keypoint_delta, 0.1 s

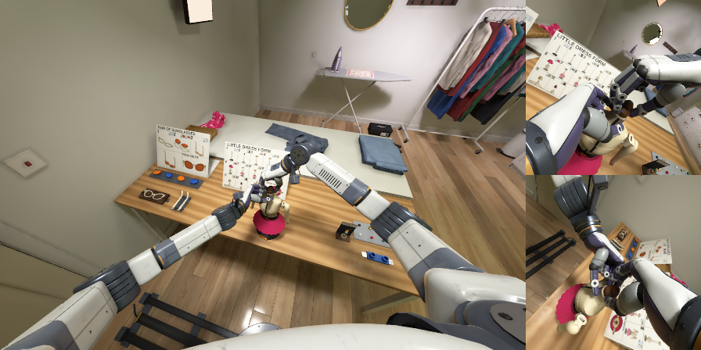R 32 562 462, 1 100 0, -98 1 20, 20, tips 15 28 124, 24 62 125, 6 64 125, -10 41 57, -22 41 52. L 26 592 462, 91 34 21, 23 0 -97, 19, tips 15 -24 124, 15 -70 125, 6 -45 63, -10 -43 56, -22 -42 51. Base. Head -8 46. Camera 894, 0 72 70, 100 0 0

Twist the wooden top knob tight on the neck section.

R502501501478500492517500507t504532487i497485495m499484493r500500500l500500499 L500500500496501516503501486t502468488i505532488m500501500r500500500l501501501 B500500500
